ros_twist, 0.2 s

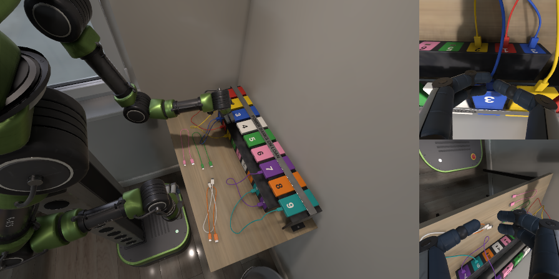R 230 -157 120, 24 53 -81, -1 84 55, 25, tips 0 -22 129, 12 20 130, -12 20 131. L 585 154 130, 35 -3 -93, 8 100 -1, 4, tips 0 14 129, 12 -5 130, -12 -10 130. Base. Camera 254 -455 910, 20 54 -82, 94 -33 1

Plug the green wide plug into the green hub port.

right_twist: {linear: {x: 0.002, y: 0.000, z: -0.001}, angular: {x: 0.00, y: 0.00, z: 0.00}}
right_gripper: {position: 0.025}
right_thumb: {thumb_x: 0.000, thumb_y: 0.000, thumb_z: 0.000}
right_index: {index_x: 0.000, index_y: 0.000, index_z: 0.000}
right_middle: {middle_x: 0.000, middle_y: 0.000, middle_z: 0.000}
left_twist: {linear: {x: -0.010, y: -0.001, z: -0.003}, angular: {x: 0.00, y: 0.01, z: -0.01}}
left_gripper: {position: 0.010}
left_thumb: {thumb_x: 0.000, thumb_y: 0.033, thumb_z: 0.011}
left_index: {index_x: 0.000, index_y: -0.056, index_z: 0.008}
left_middle: {middle_x: 0.000, middle_y: -0.031, middle_z: 0.006}
cmd_vel: {linear: {x: 0.002, y: 0.000}, angular: {z: 0.00}}
